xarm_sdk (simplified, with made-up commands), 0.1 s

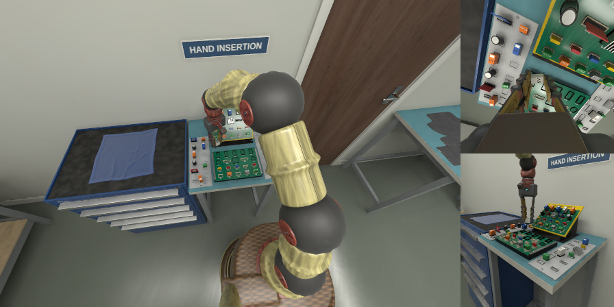R 603 217 97, 0 0 -100, 49 -87 0, 28. Camera 49 189 820, 55 -4 -84, -8 -100 0
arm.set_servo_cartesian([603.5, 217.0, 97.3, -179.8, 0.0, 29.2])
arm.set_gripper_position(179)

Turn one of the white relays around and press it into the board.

arm.set_servo_cartesian([598.9, 195.2, 97.6, -180.3, 0.2, 7.2])
arm.set_gripper_position(109)
